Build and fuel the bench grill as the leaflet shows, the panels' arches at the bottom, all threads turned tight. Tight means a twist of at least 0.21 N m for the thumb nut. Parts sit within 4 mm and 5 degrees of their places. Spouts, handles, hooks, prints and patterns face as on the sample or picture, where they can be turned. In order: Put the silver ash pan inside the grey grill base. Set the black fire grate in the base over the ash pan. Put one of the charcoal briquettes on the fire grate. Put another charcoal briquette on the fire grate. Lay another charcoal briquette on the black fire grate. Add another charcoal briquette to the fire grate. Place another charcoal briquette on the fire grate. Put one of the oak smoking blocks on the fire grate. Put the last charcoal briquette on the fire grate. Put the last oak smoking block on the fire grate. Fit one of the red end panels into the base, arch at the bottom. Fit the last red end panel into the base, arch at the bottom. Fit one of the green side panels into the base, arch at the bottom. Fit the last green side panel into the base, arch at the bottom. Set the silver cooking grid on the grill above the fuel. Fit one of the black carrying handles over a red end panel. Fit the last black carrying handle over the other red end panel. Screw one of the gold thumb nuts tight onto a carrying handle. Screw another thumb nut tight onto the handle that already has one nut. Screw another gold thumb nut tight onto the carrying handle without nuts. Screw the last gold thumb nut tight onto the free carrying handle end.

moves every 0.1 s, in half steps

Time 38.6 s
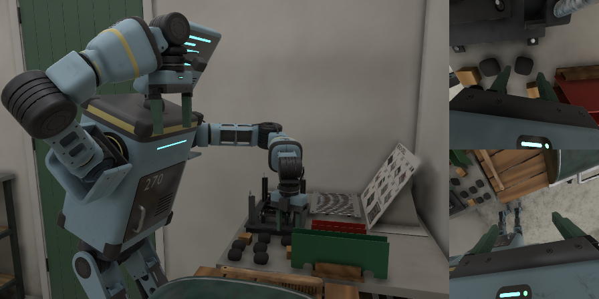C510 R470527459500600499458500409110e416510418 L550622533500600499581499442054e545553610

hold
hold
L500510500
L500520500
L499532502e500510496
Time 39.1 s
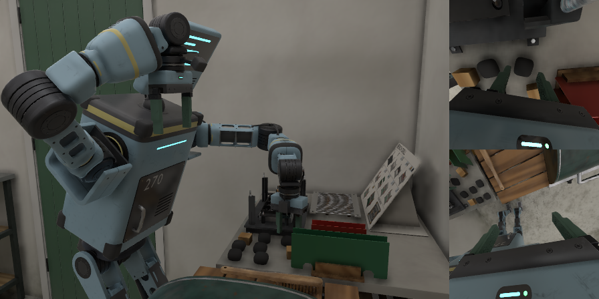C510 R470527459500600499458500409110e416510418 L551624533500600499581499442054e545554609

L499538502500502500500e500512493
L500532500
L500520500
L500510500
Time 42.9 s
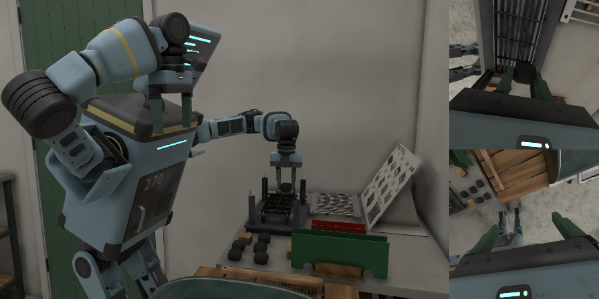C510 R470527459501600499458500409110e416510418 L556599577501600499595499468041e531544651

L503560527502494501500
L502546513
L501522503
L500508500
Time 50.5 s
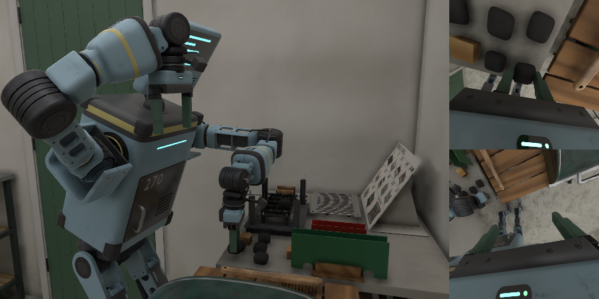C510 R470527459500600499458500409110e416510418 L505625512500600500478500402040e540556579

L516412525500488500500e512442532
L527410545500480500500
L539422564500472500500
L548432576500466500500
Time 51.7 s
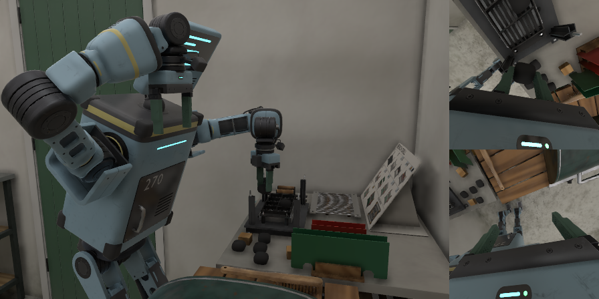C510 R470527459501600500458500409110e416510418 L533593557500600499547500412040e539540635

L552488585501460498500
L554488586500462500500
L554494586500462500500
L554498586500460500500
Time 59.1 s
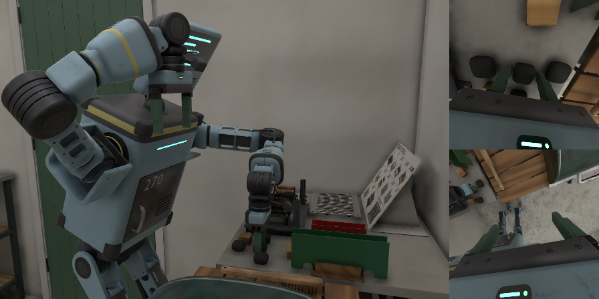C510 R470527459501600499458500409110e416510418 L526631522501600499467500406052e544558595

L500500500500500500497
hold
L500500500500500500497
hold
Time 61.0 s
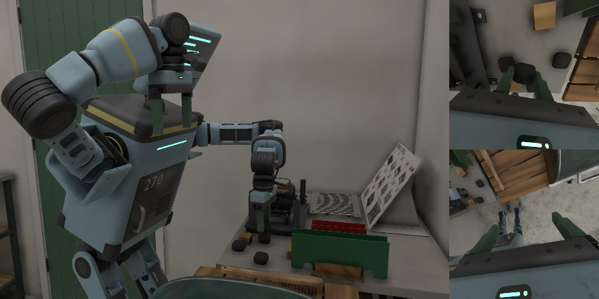C510 R470527459501600500458500409110e416510418 L530616531501600499449500414041e545549607

L530460564502540501500e494472570
L529468563500540500500e491480568
L530472564500538500500
L529476565502538501500
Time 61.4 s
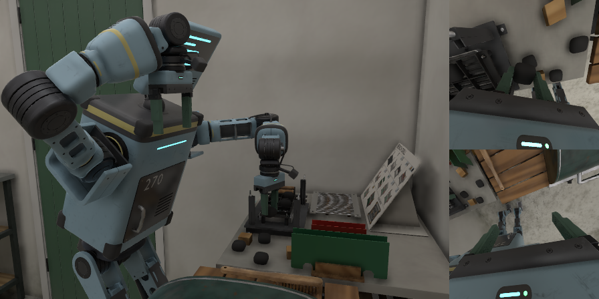C510 R470527459500600500458500409110e416510418 L536609543501600499429500430041e543545622

L532476565500540500500
L530478564500540500500
L530480564500540500500
L529482563503540499500
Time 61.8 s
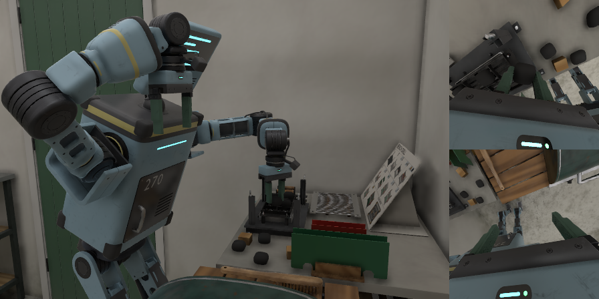C510 R470527459501600499458500409110e416510418 L543603558500600499410500456041e539544636

L530484564503540499500e474492557
L530486564500540500500
L530490564500538500500
L530492564500540500500
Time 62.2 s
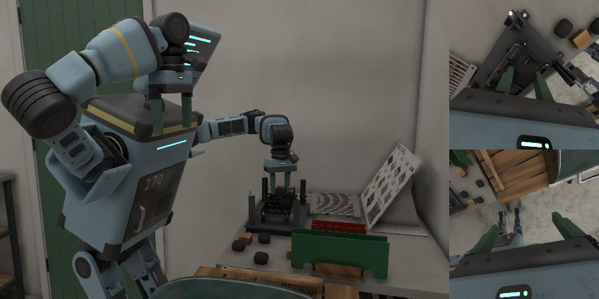C510 R470527459501600499458500409110e416510418 L550600572500600499401500484041e533543648

L530494564500540500500
L530500564500540500500
L529510563501538498500
L526522559501536498500
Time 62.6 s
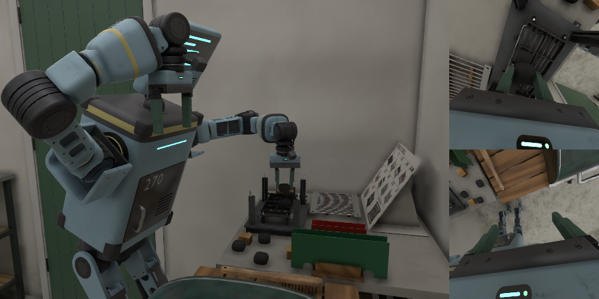C510 R470527459501600499458500409110e416510418 L556600586501600499401501513041e526546658

L525532549501530498500
L516538532502520501500
L509538517502510501500e494504506
L503526506500504500500
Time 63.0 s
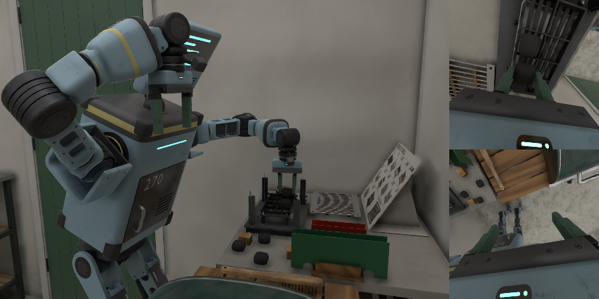C510 R470527459500600499458500409110e416509418 L560608593500600500404500529041e523548661

hold
hold
hold
L498510499
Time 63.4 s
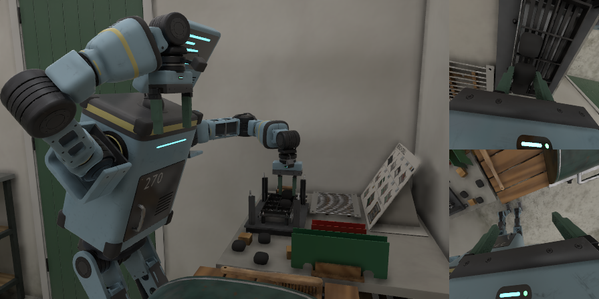C510 R470527459500600499458500409110e416509418 L560609594501600500404501529041e523548661

L498520499
L498526499
L498524499
L500516500
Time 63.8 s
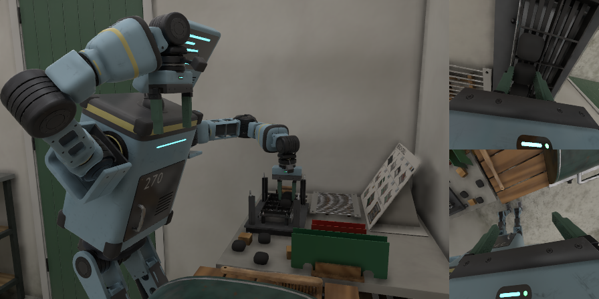C510 R470527459500600499458500409110e416509418 L560614593500600500404500529041e523549661

hold
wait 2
L500502500
L500504500501498498500
hold
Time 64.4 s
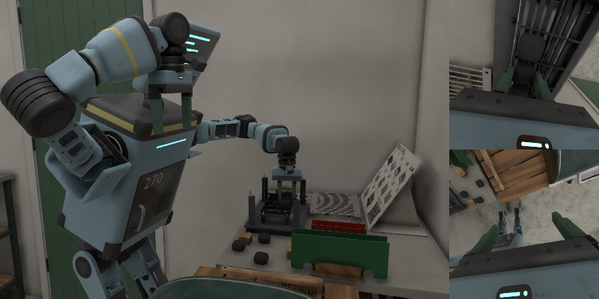C510 R470527459501600499458500409110e416509418 L560615593501600500404501529041e523549661

L500504500500500500503
hold
L499502502
L497490501
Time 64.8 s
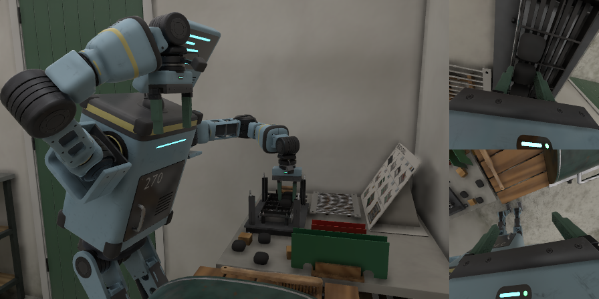C510 R470527459500600499458500409110e416509418 L560615593501600500404501529044e523549661

L498476499
L499458497
L495446493500500500510
L481436473
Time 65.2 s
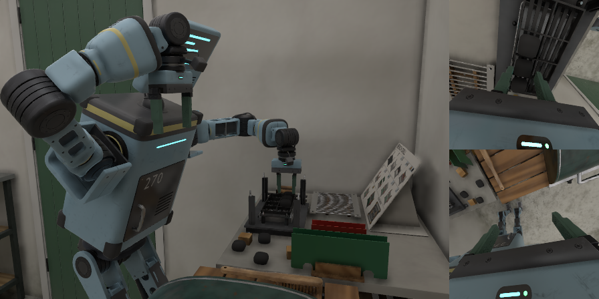C510 R470527459500600499458500409110e416509418 L559605592501600500404501529052e523548661

L465432452e518476480
L450442434500502500500e527470465
L442456425
L438466416
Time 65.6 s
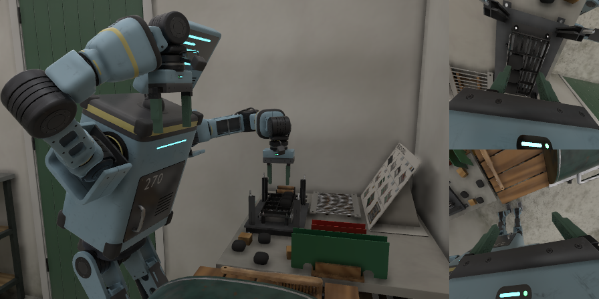C510 R470527459501600499458500409110e416509418 L548594578502600500404502530054e528542655

L435480417
L436484415499502502500e539478428
L436488415e537476420
L434494414e535480414
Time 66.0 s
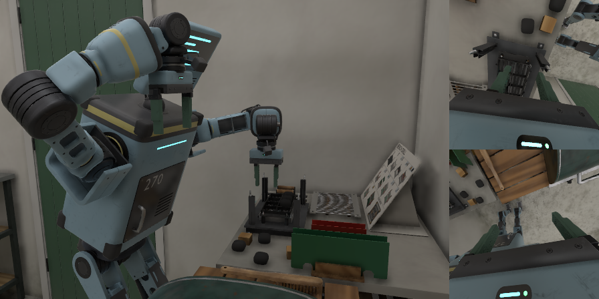C510 R470527459500600499458500409110e416510418 L534591560501600500405501530054e536538640

L434498414e531484405
L434508414500502500500e528490399
L438520416e522494397
L440536419
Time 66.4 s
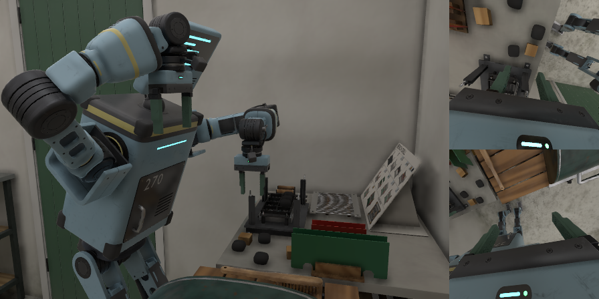C510 R470527459500600499458500409110e416510418 L520594541501600500405501531054e542535618

L443550426
L453570438
L463582451
L475588467
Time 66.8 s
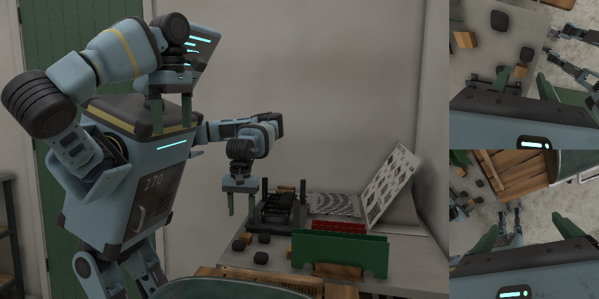C510 R470527459500600499458500409110e416510418 L510609529501600500405501531054e544542599

L486586480e500546468
L493570492500502500500e500534484
L497548498e500524493
L500524500
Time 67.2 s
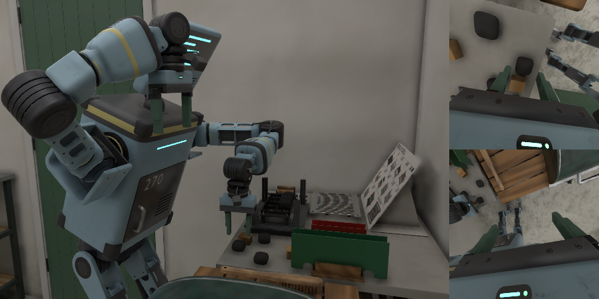C510 R470527459501600499458500409110e416510418 L509622527501600500405501532054e544550594

L500510500
hold
hold
L502510501
L502520501497502501500
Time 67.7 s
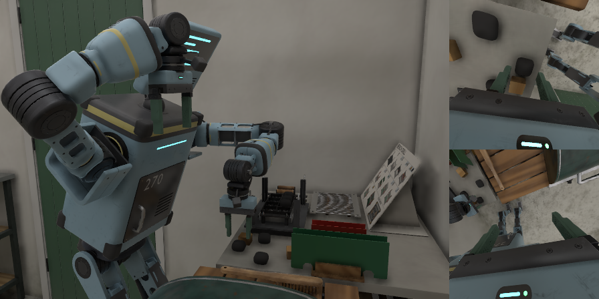C510 R470527459501600499458500409110e416510418 L509623527501600500405501532054e544551594

L502530501
L500536500500502500500
L500532500
L500520500
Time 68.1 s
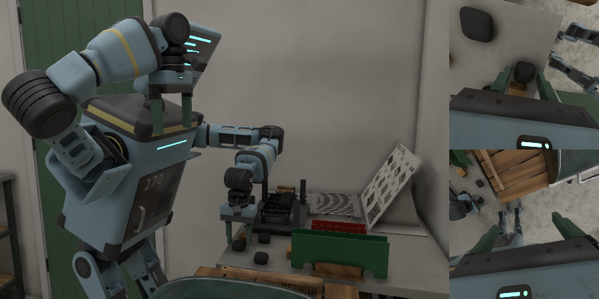C510 R470527459500600499458500409110e416510418 L509630527500600500406501533054e544556594

L500510500
hold
hold
L500500500500500500497
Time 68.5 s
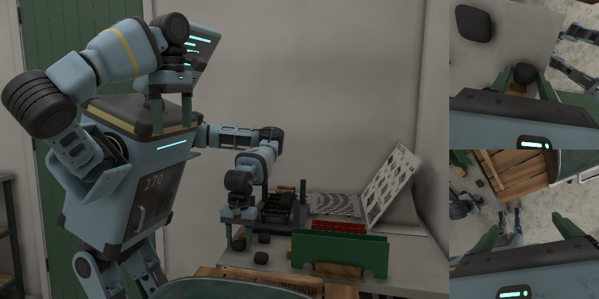C510 R470527459501600499458500409110e416510418 L509632527500600500406501533054e544556594

hold
L500500500500500500497
hold
L500498500500500500497
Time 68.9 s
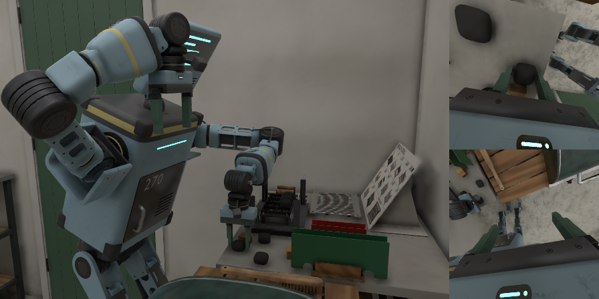C510 R470527459500600499458500409110e416510418 L509632527500600500406501533048e544556594

hold
L500500500500500500497
hold
L500500500500500500497
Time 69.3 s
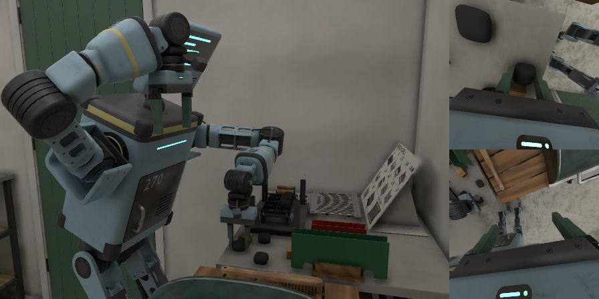C510 R470527459500600499458500409110e416510418 L509631527500600500406501533042e544556594

hold
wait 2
L500490500
L500474500
L500450500
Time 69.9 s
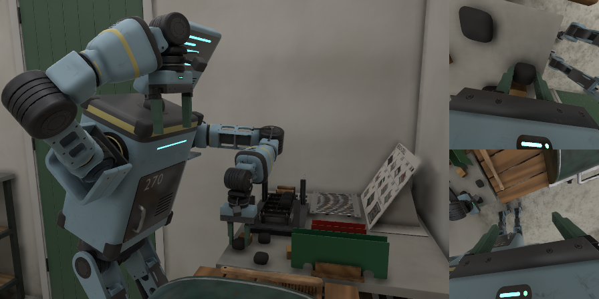C510 R470527459500600499458500409110e416510418 L509630527501600500406501533041e544555594

L499428502e502454508
L502406504e503440515
L507396511e500436523
L516396525
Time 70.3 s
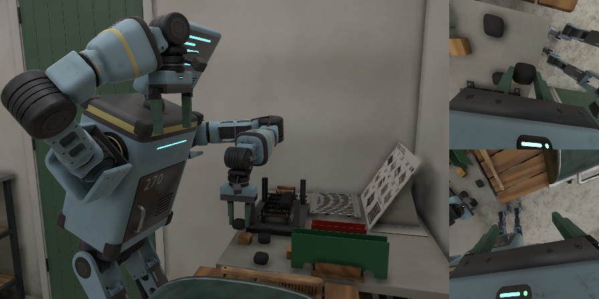C510 R470527459500600499458500409110e416510418 L510610528501600499406501533041e544544597

L527404541500498500500
L539418561
L548438574500498500500
L555456585e483482606
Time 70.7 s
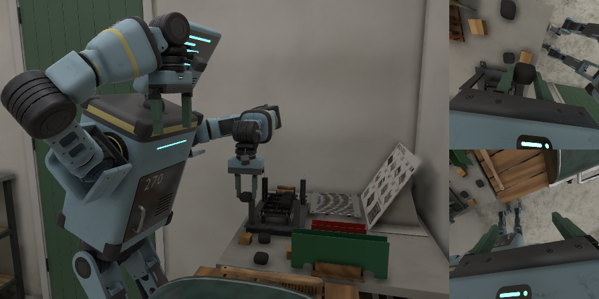C510 R470527459501600500458500409110e416510418 L518592540501600499405501532041e543535614

L559472589502498501500
L561486590502496501500
L561502590
L559526587501498498500
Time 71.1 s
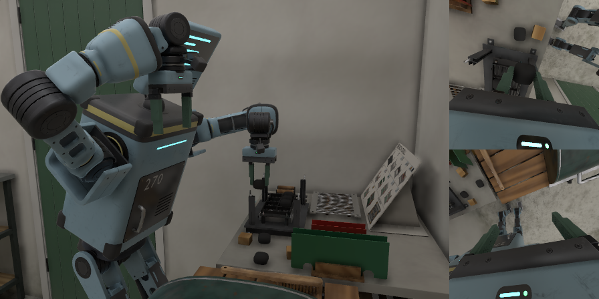C510 R470527459501600500458500409110e416510418 L529589557500600499405500530041e537537637

L552550578501498498500
L537572556e476534551
L524580535e485530530
L512568516e494524515
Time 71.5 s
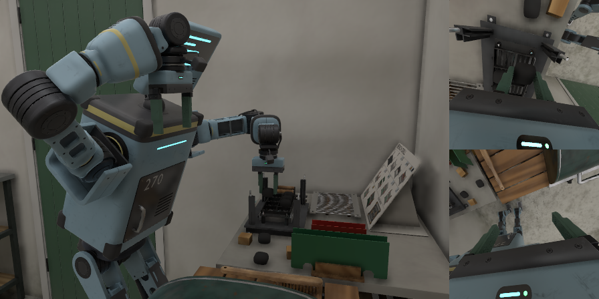C510 R470527459500600499458500409110e416510418 L539603572501600500405501530041e532544650

L505548507501498498500
L501528503
hold
hold
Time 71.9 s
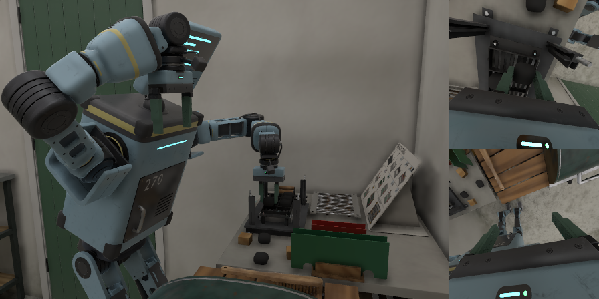C510 R470527459501600499458500409110e416510418 L540610573501600500404501529041e532547650

hold
L501510498
L498520499
L498526499
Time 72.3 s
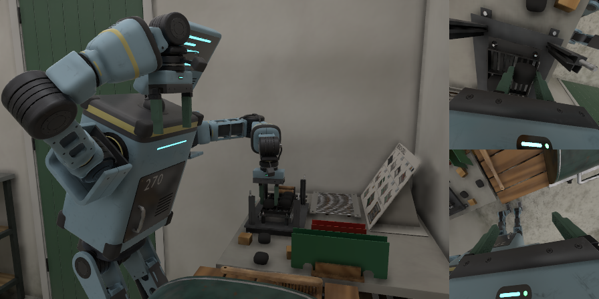C510 R470527459500600499458500409110e416510418 L539612573501600500404501529041e532548650

L500524500
L500516500
L500506500
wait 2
L500502500
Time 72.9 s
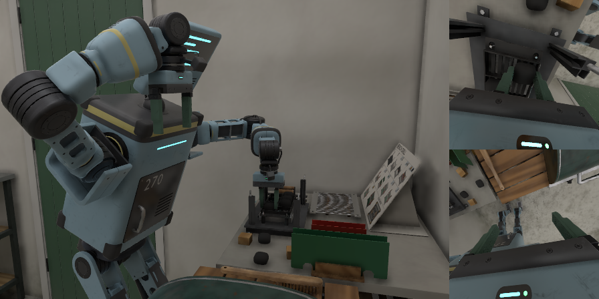C510 R470527459500600499458500409110e416510418 L540615573501600500404501529041e532549649

L500504500499500502500
hold
L500504500500500500503
hold
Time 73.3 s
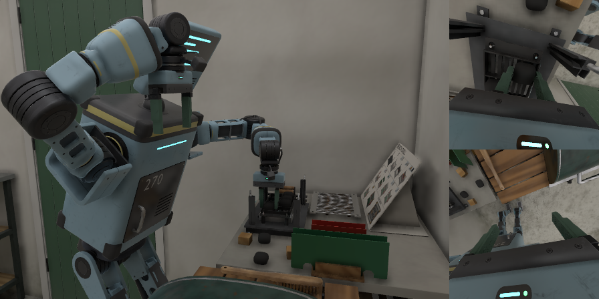C510 R470527459501600499458500409110e416510418 L540615573500600500404501529043e532549649

L500502500
L500492500
L500476500
L500456500
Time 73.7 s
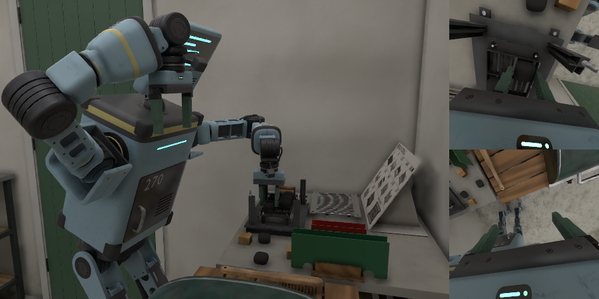C510 R470527459500600499458500409110e416510418 L540613573501600500404501529044e532549650

L499442497500500500510
L497432489
L494434474e512468475
L489454447500502500500e525468448
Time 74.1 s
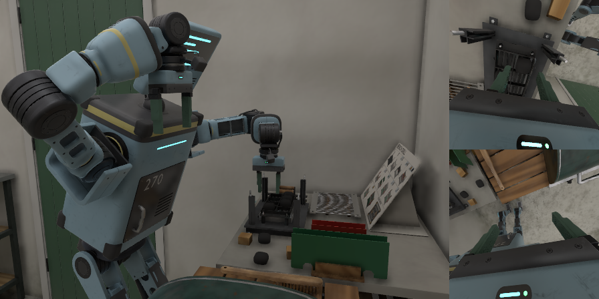C510 R470527459501600499458500409110e416510418 L539598569501600500404501529054e533543648

L483478421e537478424
L479506405e541494404
L478524398500502500500e539504396
L478536398e532510396
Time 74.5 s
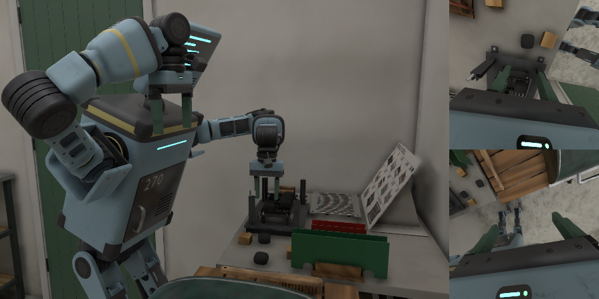C510 R470527459500600499458500409110e416510418 L534600549501600500405501531054e541541629

L479540400e523514396
L479544400499502502500e516518396
L478546402499502502497e509522397
L478548402498502499500
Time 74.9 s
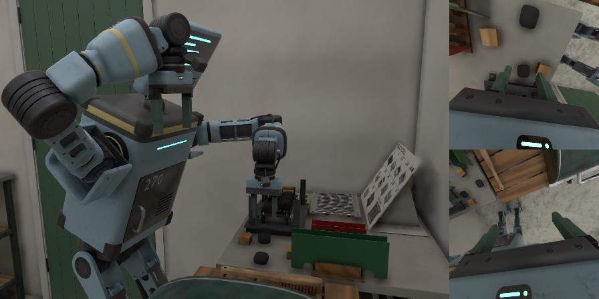C510 R470527459500600499458500409110e416510418 L529609527500600500405500532051e545545606

L480546403498502499500
L480546410498502499503
L481544420
L488538440
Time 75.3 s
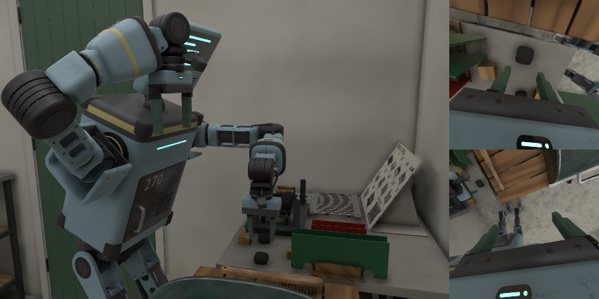C510 R470527459500600499458500409110e416510418 L525619509500600500405500533054e542551585

L494530462
L497518482
L499506495500502500500e499496495
L500502500
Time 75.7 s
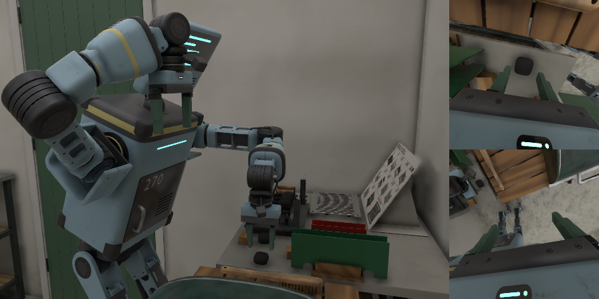C510 R470527459500600499458500409110e416510418 L525622505500600500406500533054e541554580

hold
hold
hold
L500508500
L500520500
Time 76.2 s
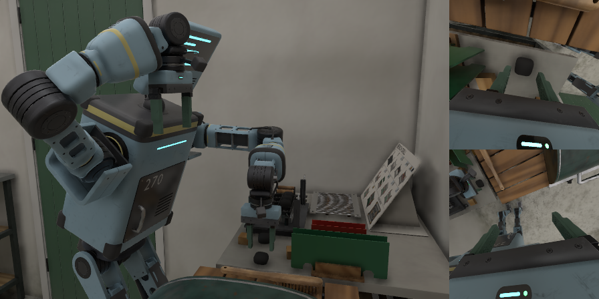C510 R470527459501600499458500409110e416510418 L525624505500600500406500533054e541554580

L500532500
L500536500
L500530500
L500520500
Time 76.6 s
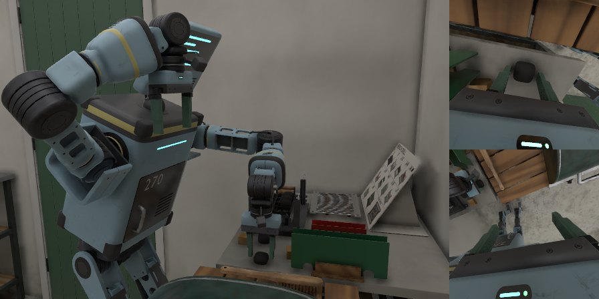C510 R470527459500600499458500409110e416510418 L525630505500600500406500533054e540558579

L500510500
hold
hold
L500500500500500500497
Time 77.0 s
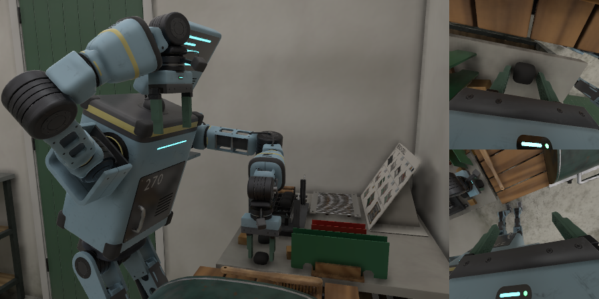C510 R470527459501600499458500409110e416510418 L525631505500600500406500533053e540559579

hold
L500500500500500500497
hold
L500500500500500500497
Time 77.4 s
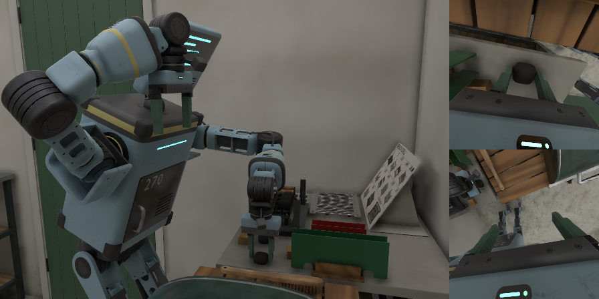C510 R470527459500600499458500409110e416510418 L525631505500600500406500533048e540559579

hold
L500500500500500500497
hold
L500500500500500500497
hold
hold
L500500500500500500497
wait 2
